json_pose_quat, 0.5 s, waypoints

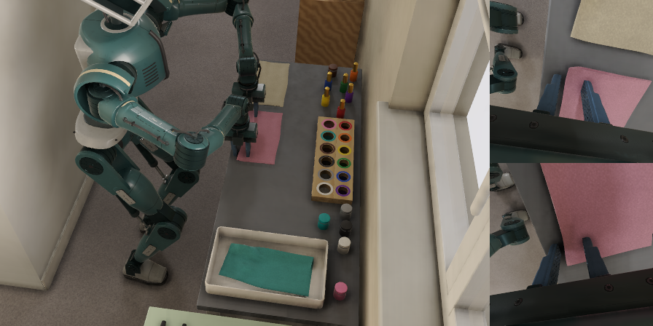R 412 -81 14, 6 0 -100, 100 1 6, 33. L 409 113 13, 5 1 -100, 100 2 5, 30. Base. Camera 642 -1345 1399, -11 66 -75, 99 17 0
{"right": {"position": [0.412, -0.081, 0.014], "rotation": [0.021, 0.702, 0.711, 0.021], "gripper": 0.033}, "left": {"position": [0.409, 0.113, 0.013], "rotation": [0.015, 0.701, 0.712, 0.023], "gripper": 0.030}, "base": [0.000, 0.000, 0.000]}

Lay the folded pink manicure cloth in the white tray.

{"right": {"position": [0.412, -0.081, 0.011], "gripper": 0.000}, "left": {"position": [0.409, 0.113, 0.010], "rotation": [0.014, 0.701, 0.712, 0.021], "gripper": 0.000}}
